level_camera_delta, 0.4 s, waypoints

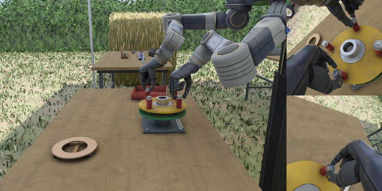R 19 273 1051, 0 100 0, -78 0 62, 8, tips 15 30 125, 15 63 126, 7 44 74, -10 40 66, -21 39 59. L 140 273 937, 0 100 0, 100 0 -1, 14, tips 15 -26 125, 16 -68 126, 6 -43 74, -10 -40 66, -21 -39 59. Base. Camera 424, 0 28 96, 100 1 0

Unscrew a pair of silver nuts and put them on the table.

R500501499500449500492t500508498i501491497m500500497r500500497l500500498 L500500500500549500499t500500500i500500500m500500500r500500500l501500500 B500500500
